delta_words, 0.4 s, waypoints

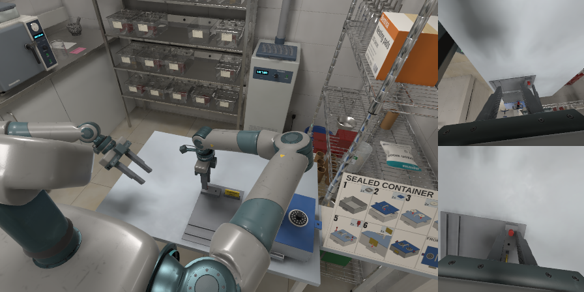R -41 846 684, 1 100 0, 25 0 97, 28. L -281 754 645, 69 70 -18, 25 0 97, 50. Base. Camera 912, 1 68 74, 100 -2 0

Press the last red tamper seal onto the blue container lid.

R down 24 tipleft 1 L right 0 B500500500
